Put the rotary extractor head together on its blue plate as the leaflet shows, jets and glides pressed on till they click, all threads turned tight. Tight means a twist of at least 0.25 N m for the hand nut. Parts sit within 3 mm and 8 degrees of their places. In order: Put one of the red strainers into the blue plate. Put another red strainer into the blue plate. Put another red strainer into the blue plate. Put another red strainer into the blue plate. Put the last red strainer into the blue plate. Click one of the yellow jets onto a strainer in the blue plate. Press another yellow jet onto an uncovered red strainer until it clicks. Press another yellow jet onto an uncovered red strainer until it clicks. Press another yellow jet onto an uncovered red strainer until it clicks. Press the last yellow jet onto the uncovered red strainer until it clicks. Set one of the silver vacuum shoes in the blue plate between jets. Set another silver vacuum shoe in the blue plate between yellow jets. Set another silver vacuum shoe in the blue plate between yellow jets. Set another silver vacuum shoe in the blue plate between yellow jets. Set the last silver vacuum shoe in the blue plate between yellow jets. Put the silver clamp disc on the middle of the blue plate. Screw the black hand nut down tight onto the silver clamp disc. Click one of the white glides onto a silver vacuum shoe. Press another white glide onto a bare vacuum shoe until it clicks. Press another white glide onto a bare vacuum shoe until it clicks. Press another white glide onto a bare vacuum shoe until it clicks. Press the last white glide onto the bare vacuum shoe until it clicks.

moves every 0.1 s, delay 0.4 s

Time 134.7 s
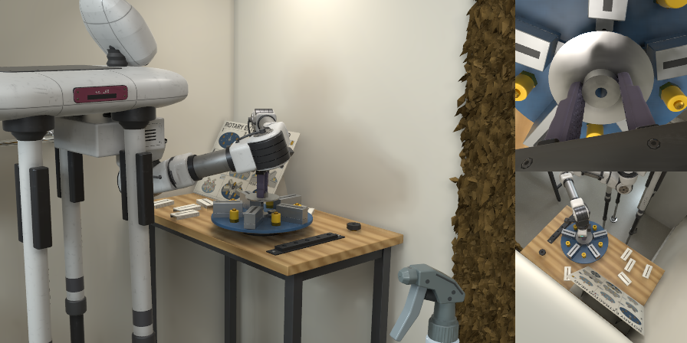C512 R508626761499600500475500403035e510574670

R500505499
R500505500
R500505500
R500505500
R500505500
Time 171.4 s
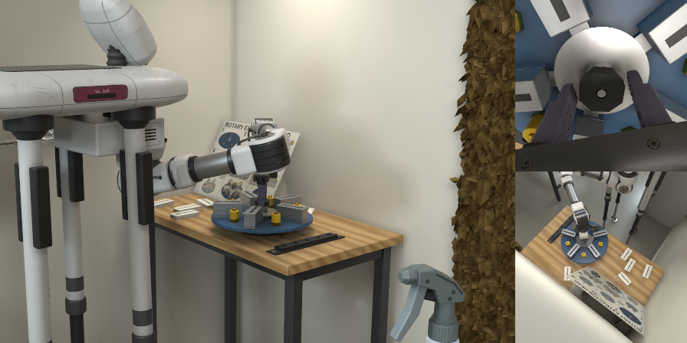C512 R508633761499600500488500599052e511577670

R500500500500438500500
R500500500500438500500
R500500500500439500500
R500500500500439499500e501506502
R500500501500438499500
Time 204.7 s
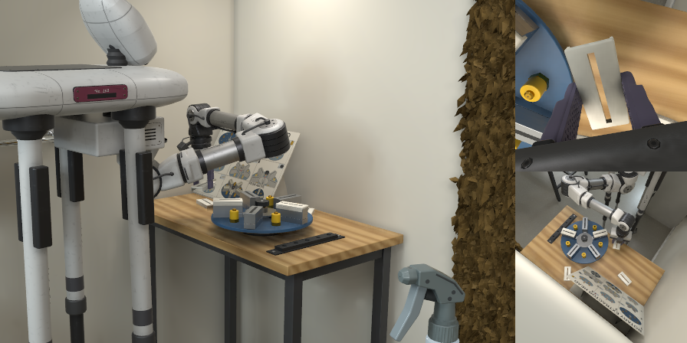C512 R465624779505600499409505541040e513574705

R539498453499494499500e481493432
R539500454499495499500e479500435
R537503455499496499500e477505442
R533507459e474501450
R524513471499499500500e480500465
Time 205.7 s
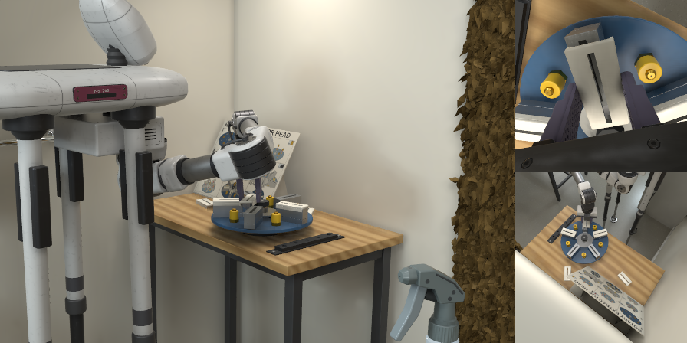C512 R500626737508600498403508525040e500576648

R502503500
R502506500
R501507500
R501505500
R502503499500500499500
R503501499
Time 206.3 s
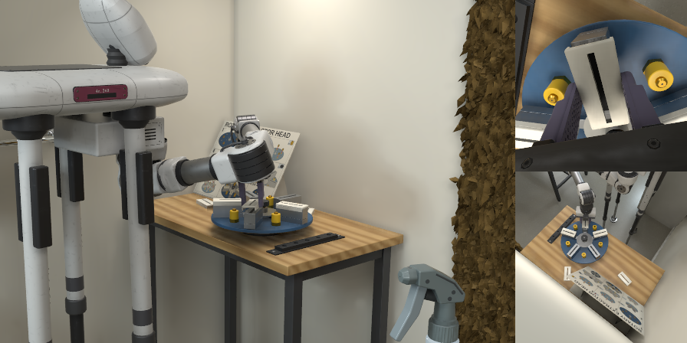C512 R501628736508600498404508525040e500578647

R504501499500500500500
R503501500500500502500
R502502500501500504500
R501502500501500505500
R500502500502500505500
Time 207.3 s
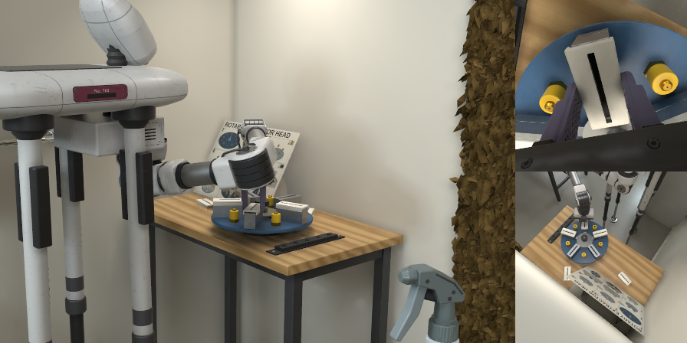C512 R501631736500600500403500525040e500582646

R500506500
R500508500
R500510500
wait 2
R500506500499500500500
R500503500
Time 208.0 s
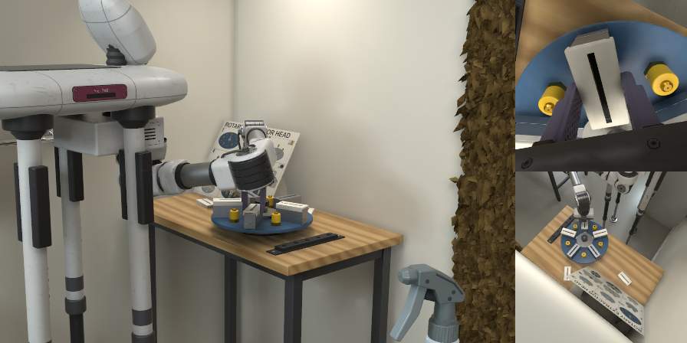C512 R501631736500600500403500525040e500582646

R500501500
R500499500
hold
hold
R500499500499500500512
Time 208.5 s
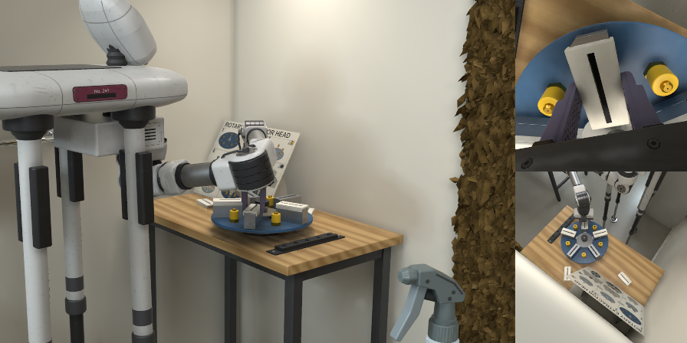C512 R501631736500600500403500525040e500582646

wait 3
R500499500
R500500500500500500500
R500493500
R500481500
R496476509500499500500
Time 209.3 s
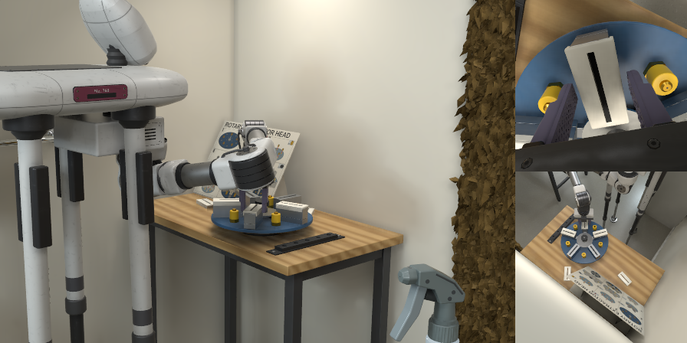C512 R501631736500600500403500525052e500582646

R490480525500497500500
R484488541500494500500
R479495552500491500500
R476500558500489500500
R475504560500487500500
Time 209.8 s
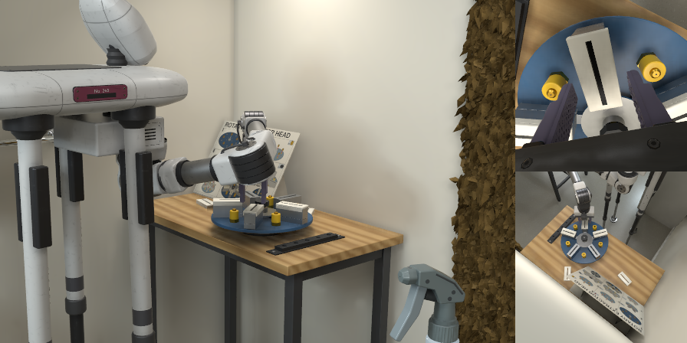C512 R499623740500600500403500523052e502577651

R475506560500486500500
R475508560501484500500
R475509560501484500500
R475510559501484500500
R476511559501484500500e496510565
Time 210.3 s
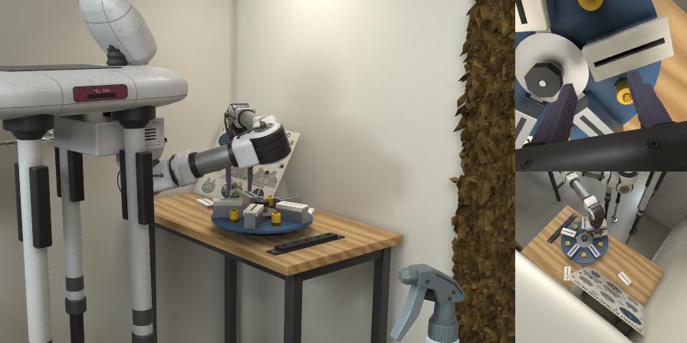C512 R487623770500600499400500503052e512571683

R476513559501484500500
R476515559501485500500
R476516559501486500500
R477518558501488500500
R478521556501489500500
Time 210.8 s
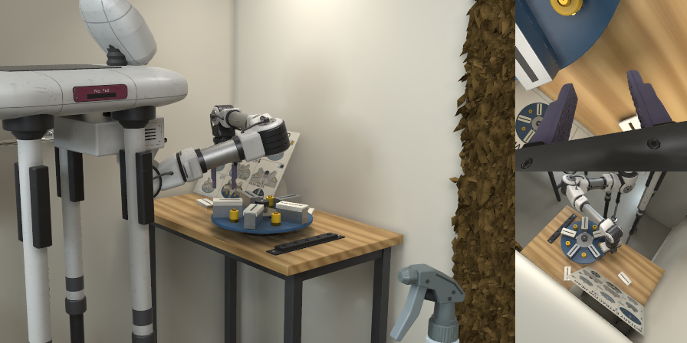C512 R474628801500600499403500474052e511574718

R481523548501492500500
R486523535
R493518520
R499510508
hold
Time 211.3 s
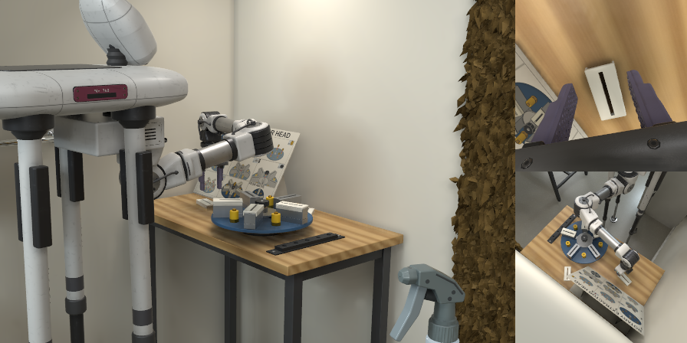C512 R462638830500600499411500455052e500581747

hold
hold
R499509501
R498519502
R499523502
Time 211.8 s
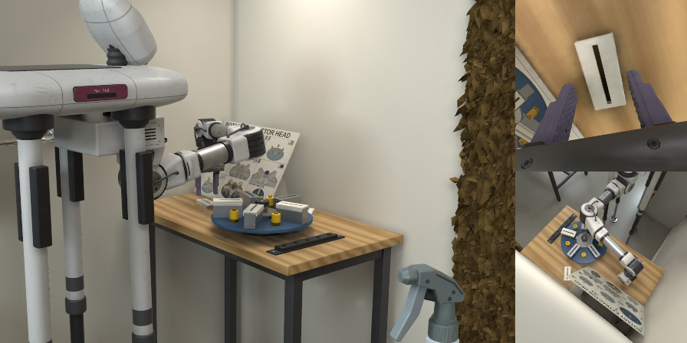C512 R460643835500600500411500454052e497584752

R500521501
R500513500
hold
hold
hold
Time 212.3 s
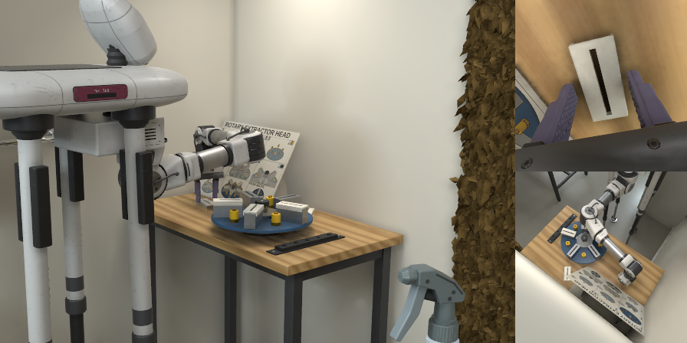C512 R460651836500600500411500454052e497588753

R500500500500500500460
R500500500500500500460
R500500500500500500460
hold
hold
R500500500500500500460
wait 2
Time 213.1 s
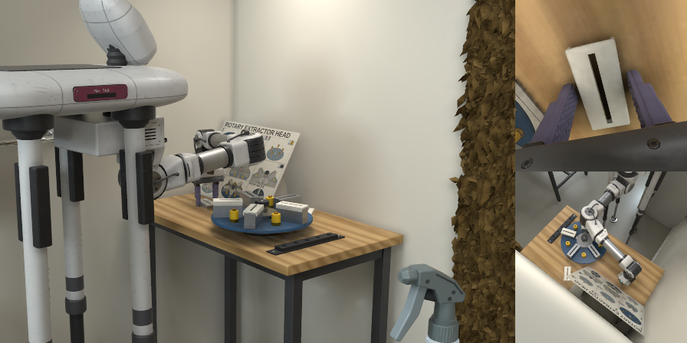C512 R460652835500600500411500454041e497588753

R501493499
R502480497
R509469488500501500500
R518464476500502499500
R527465464501502498500
R532469458501503498500
R534474455500503498500
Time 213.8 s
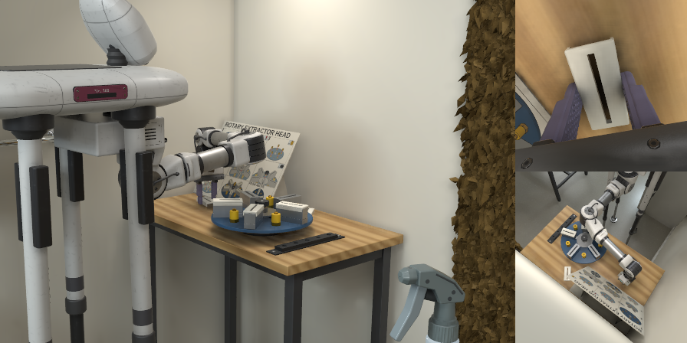C512 R460647835500600501411500454040e498584750

R536478454500503497500
R536481453500503497500e516491447
R536484452500503498500
R536488452500503498500
R535492454500503498500
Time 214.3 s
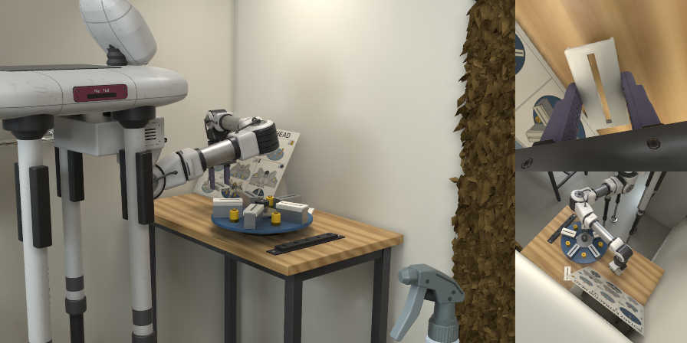C512 R475631815504600502409504459040e509574727

R529499462
R519509475
R509511488500500500500
R503507496
hold
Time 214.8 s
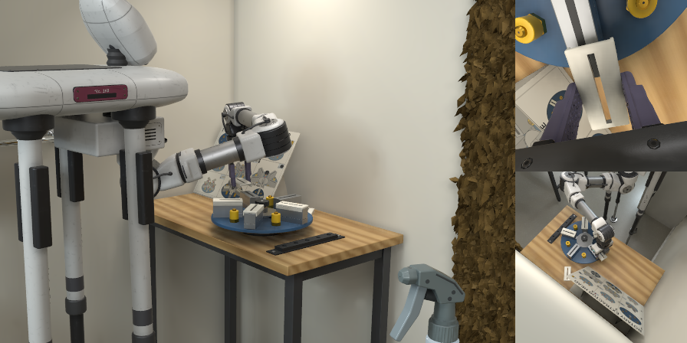C512 R494624790508600504407509464040e514573699

hold
hold
R499501500
R498502499
R498505499
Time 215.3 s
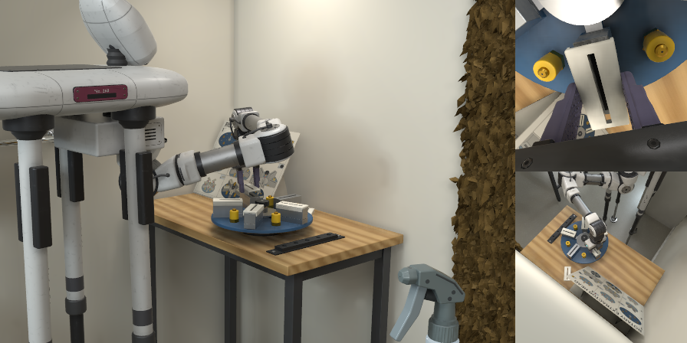C512 R498627786508600504407509464040e514574695

R500507500
R502506501
R503503501
R503501501
R503501501
R502501501499500502500
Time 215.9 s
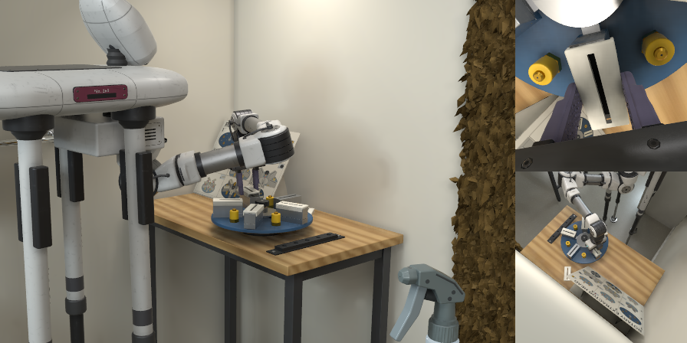C512 R497630785508600503407509464040e514575695

R501502501498500504500
R500502500498500505500
R499502500498500505500
hold
R499501500
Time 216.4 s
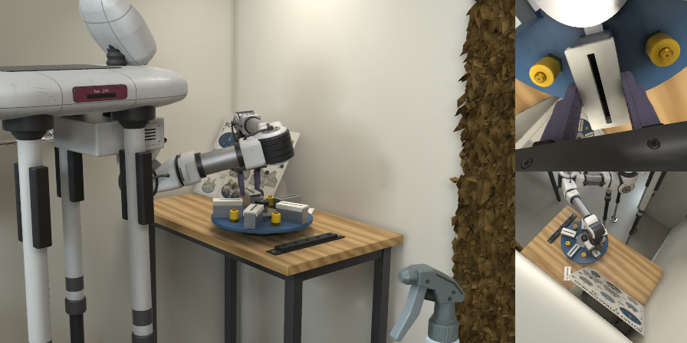C512 R498630786504600502407505463040e515577696

hold
R500500500
R500500500
R500504500
R500507500
R500509500
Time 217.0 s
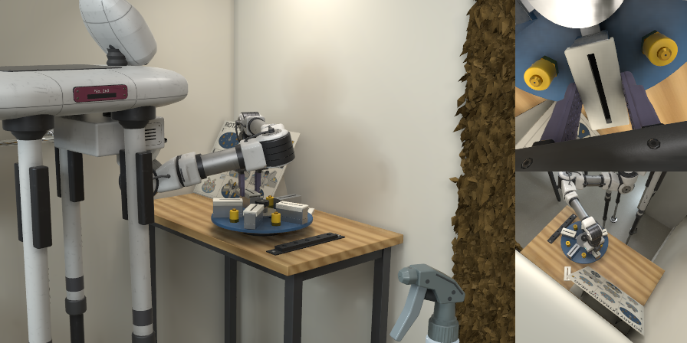C512 R498631786500600500407500463040e515578697

R500511500
R500512500
R500510500
R500507499
R500503499
R500500499
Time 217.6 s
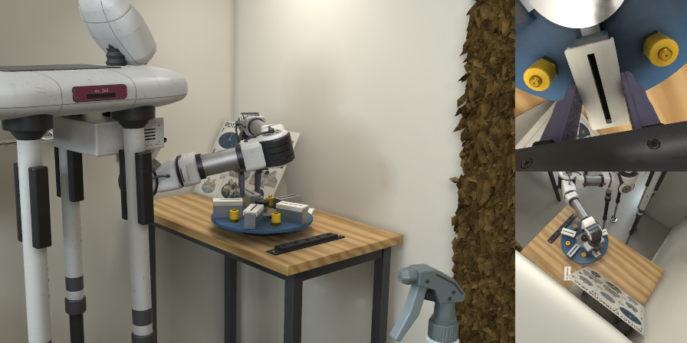C512 R498632786500600501407500463040e515578697

R500498500
hold
hold
R500500500500500500500
hold
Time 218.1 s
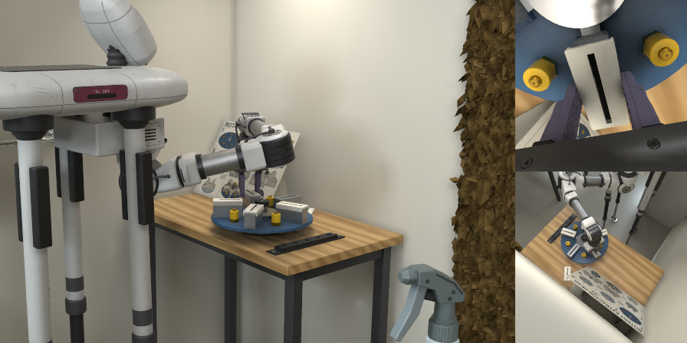C512 R498632786500600501407500463040e515578696

hold
hold
R500500500500500500512
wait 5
R500495500
R500483499
R504475501500501500500
R515476507502504500500
R528485513504508499500
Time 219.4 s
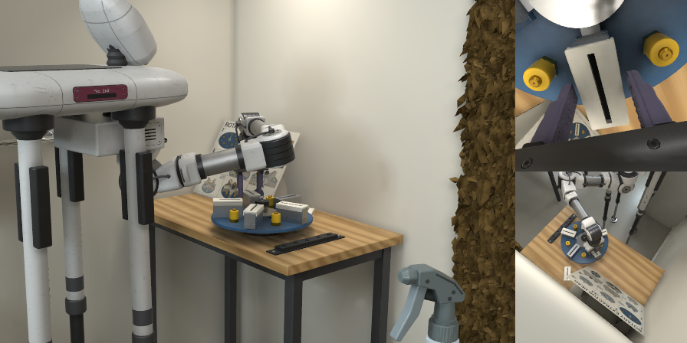C512 R498631786500600501407500463052e515578696

R541496518507513499500
R549505522510517499500
R552512523512520500500
R551516523513521500500
R550520523513521501500
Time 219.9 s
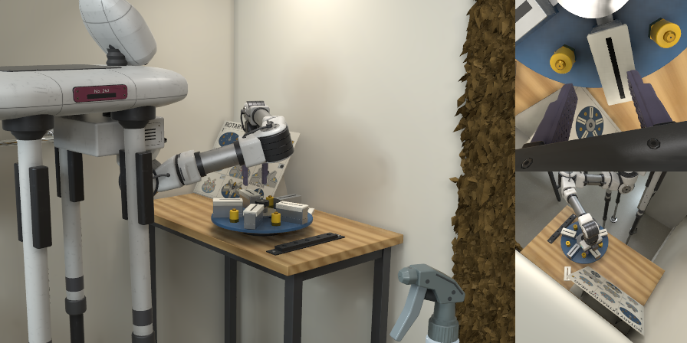C512 R506622789501600505404502471052e514575697

R547523523513519501500
R544527521512516501500
R537528517509513501500
R526527511505508501500
R514522506503503500500
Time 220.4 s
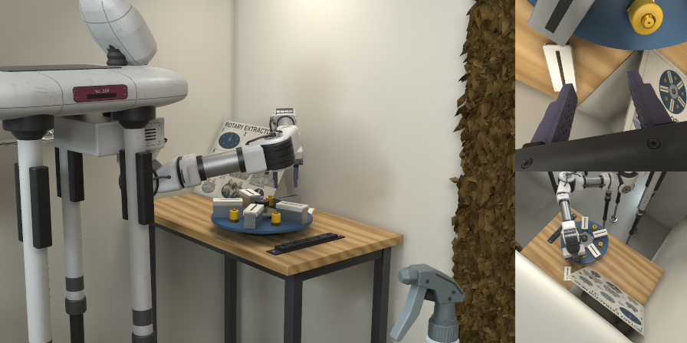C512 R532629801505597524400503507052e516584698

R505512502
R501504500
hold
hold
R498509501
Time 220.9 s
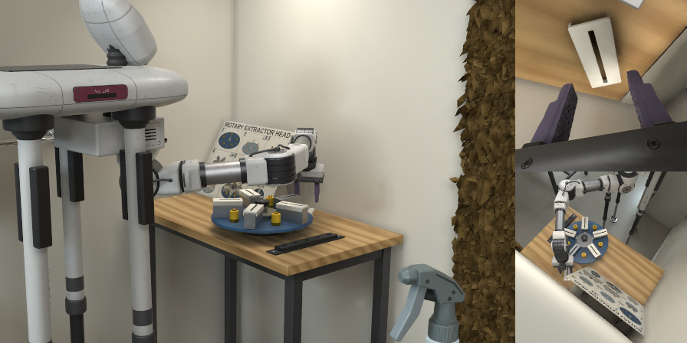C512 R546642807507594534403500523052e517593700

R496518501
R497523500
R499521500
R500513500
hold
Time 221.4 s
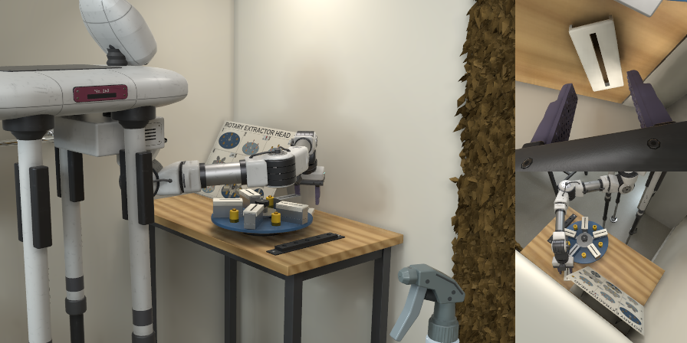C512 R546645807508594534403500523052e517594700

hold
hold
R500500500500500500460
R500500500500500500460
R500500500500500500460
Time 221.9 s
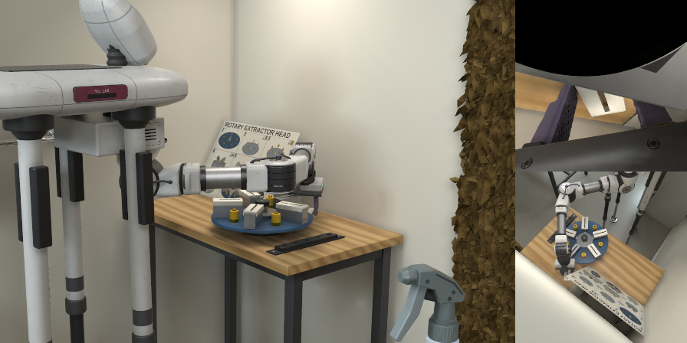C512 R545652807508594534403500523052e517597700

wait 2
R500500500500500501460
hold
R500500500500500500500
R500492500
R500477500
R502463494499503500500
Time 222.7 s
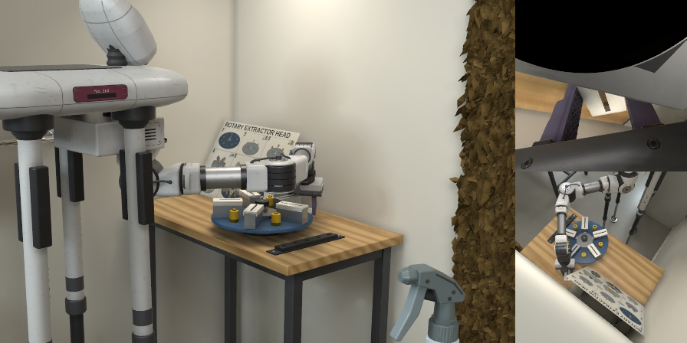C512 R545651807507594534403499523040e517597700

R505455482498509499500
R507454469498516499500
R507458456497522499500
R498464452497525498500
R482470453497527497500e489470464
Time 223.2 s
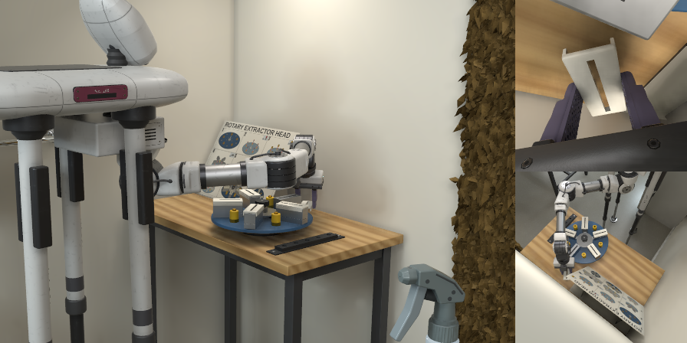C512 R546641806509594533403500526040e517589698

R465480463498526497500
R453494476499523497500
R456509488499516497500
R471519496499509499500
R487519499
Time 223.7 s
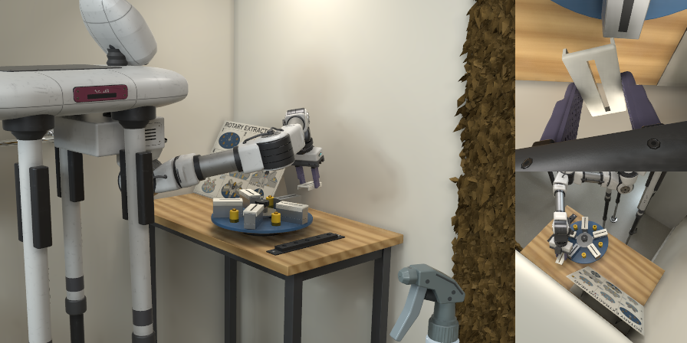C512 R543621784525594522422505563040e512574680

R496511500
hold
R499500501
hold
R500501500
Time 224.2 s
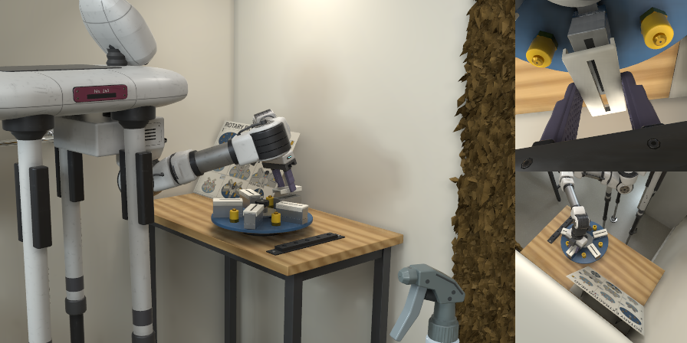C512 R528626779531594515437508577040e511571679

R502501500
R502503501
R501506501
R501506499500500499500
R501504498
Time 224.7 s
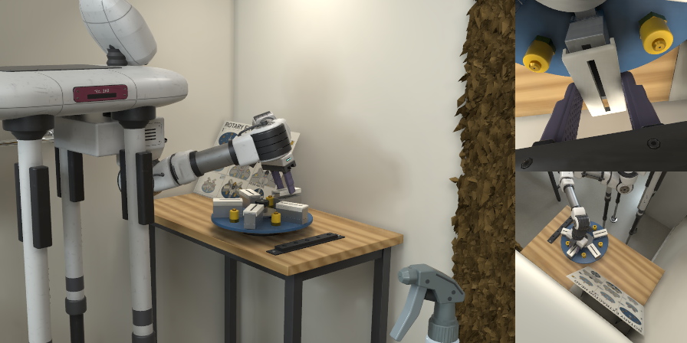C512 R528627779531594515437508577040e511571679

R502502497
R502501497
R502501498501500501500
R501501499503500502500
R501502499504500503500
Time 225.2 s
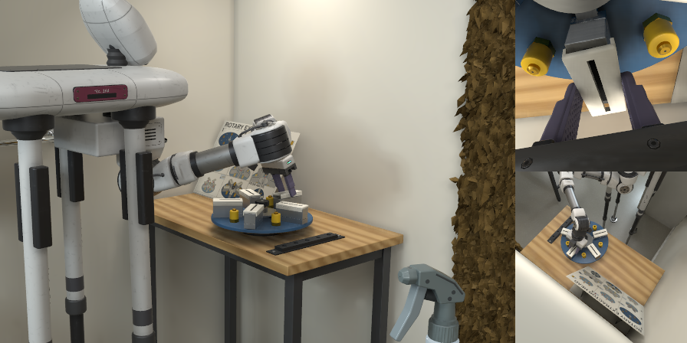C512 R528629779532594516437509577040e511572679

R500503500504500504500
R500503501503500503500
R500501501
hold
hold
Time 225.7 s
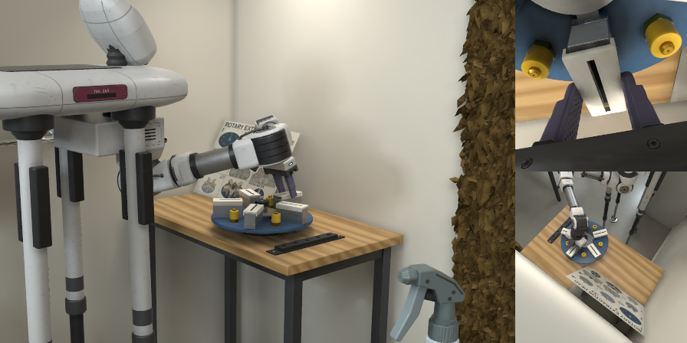C512 R529629779528594520436503577040e512575676

hold
R500504500
R500508500
R500510500
R500512500
hold
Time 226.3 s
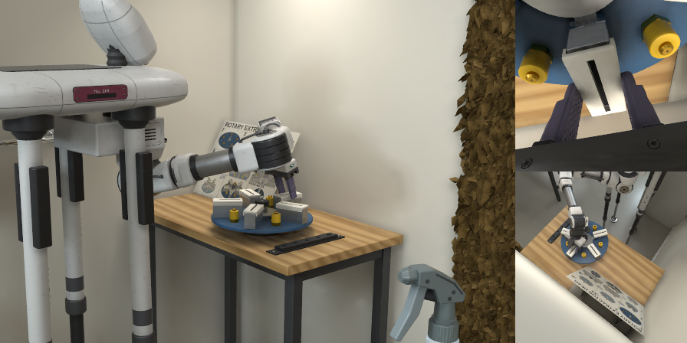C512 R529630779527594522436500577040e512576675

hold
R500507501
R500503501
R500500501
R500498500
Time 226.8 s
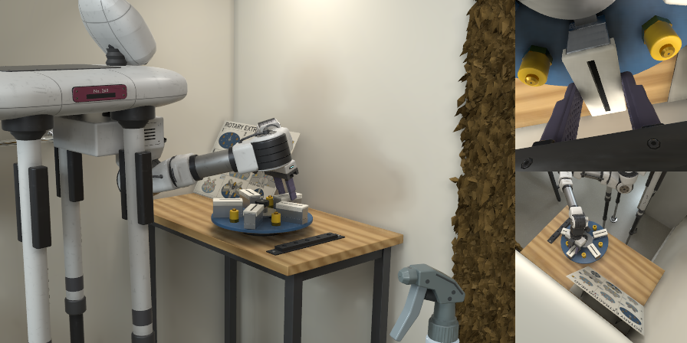C512 R529631779527594523436500577040e512576675

hold
hold
R500500500500500500500
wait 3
R500500500500500500512
hold
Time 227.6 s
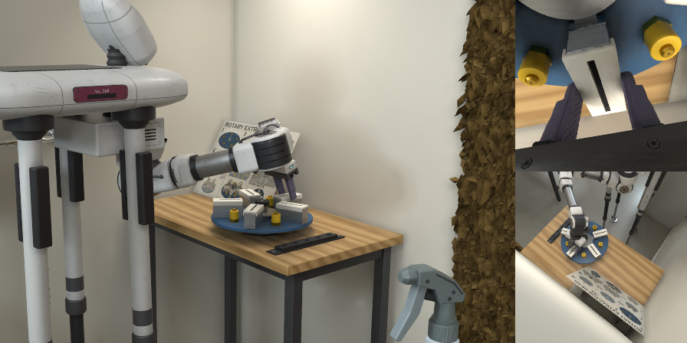C512 R529631779527594522436500577040e512576675

hold
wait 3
R500495500
R499481500499500501500
R495466497498500503500
R486456489496500506500
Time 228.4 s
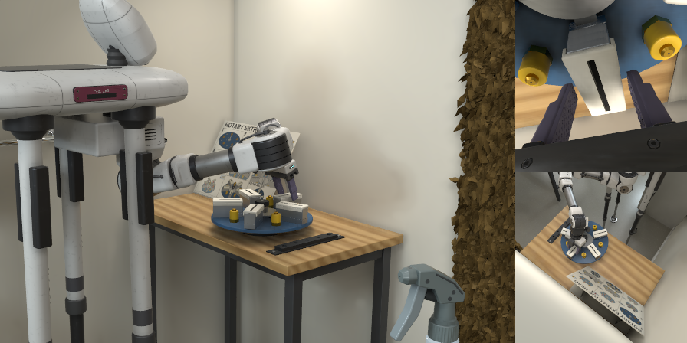C512 R529631779527594522436500577052e512576675

R477453480493500509500
R469454474490500512500
R464457471488500513500
R462461470489500512500
R464469471491500510500
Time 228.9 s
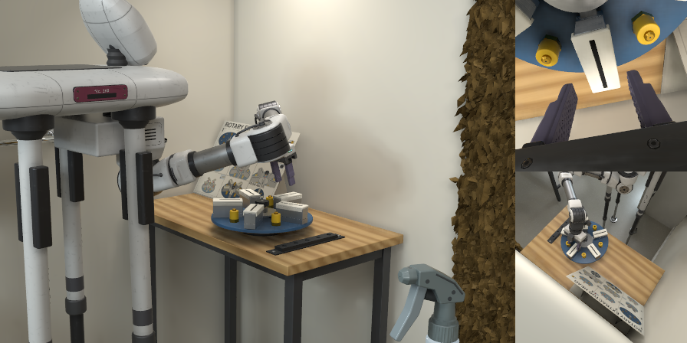C512 R523613774520597517436499577052e509567674

R472483477494500507500
R482495484497500504500
R491500492
hold
hold
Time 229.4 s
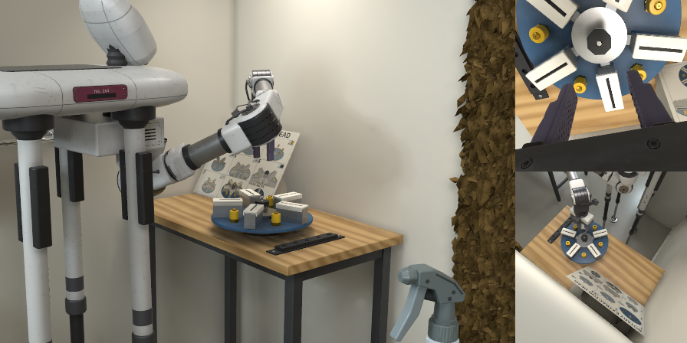C512 R506595760502600502436500577052e503558671

hold
hold
hold
hold
hold
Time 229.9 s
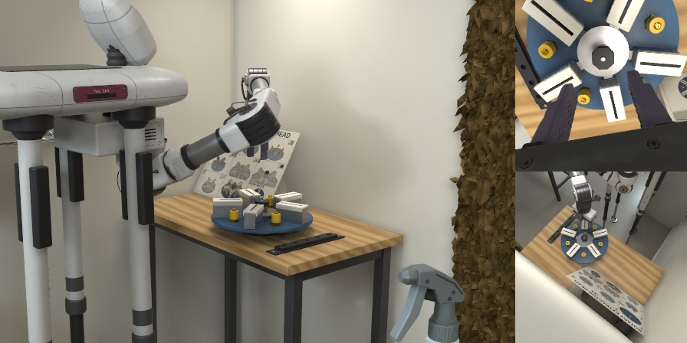C512 R503595758500600501436499577052e503558669

hold
hold
hold
hold
hold
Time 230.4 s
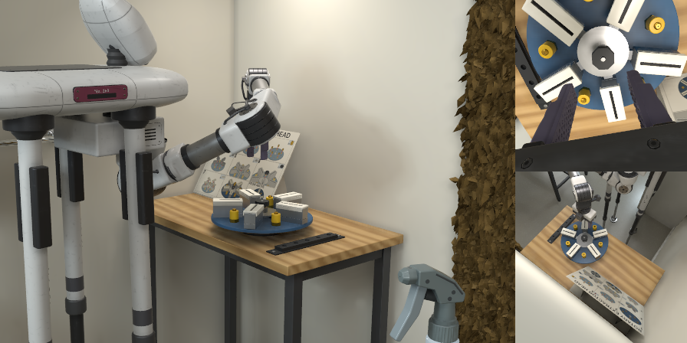C512 R503595758500600501436499577052e503558669

done
